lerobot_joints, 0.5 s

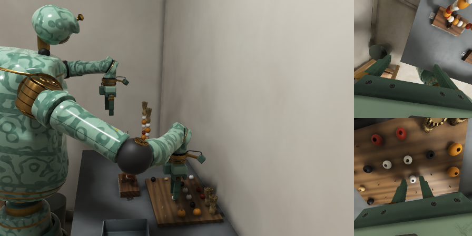R joints 71 43 -75 97 102 -105 92, 502 -226 47, 0 0 -100, -12 -99 0, 33. L joints 81 80 -63 133 135 -121 95, 360 332 214, 0 -1 -100, 1 -100 1, 110. Torso joints 275. Base. Camera 123 -1173 583, 35 90 -25, 94 -35 6
{"right_j1.pos": 71.4, "right_j2.pos": 43.3, "right_j3.pos": -75.4, "right_j4.pos": 97.2, "right_j5.pos": 102.2, "right_j6.pos": -105.1, "right_j7.pos": 92.0, "right_grip.pos": 30, "left_j1.pos": 81.1, "left_j2.pos": 79.5, "left_j3.pos": -62.9, "left_j4.pos": 133.1, "left_j5.pos": 135.2, "left_j6.pos": -121.4, "left_j7.pos": 95.2, "left_grip.pos": 100, "t1.pos": 274.8, "forward.pos": 0.0, "left.pos": 0.0, "turn_left.pos": 0.0}

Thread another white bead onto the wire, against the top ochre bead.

{"right_j1.pos": 69.6, "right_j2.pos": 42.7, "right_j3.pos": -75.5, "right_j4.pos": 95.8, "right_j5.pos": 99.7, "right_j6.pos": -103.1, "right_j7.pos": 90.3, "right_grip.pos": 30, "left_j1.pos": 81.1, "left_j2.pos": 79.5, "left_j3.pos": -62.9, "left_j4.pos": 133.2, "left_j5.pos": 135.2, "left_j6.pos": -121.4, "left_j7.pos": 95.2, "left_grip.pos": 100, "t1.pos": 274.9, "forward.pos": 0.0, "left.pos": 0.1, "turn_left.pos": 0.0}
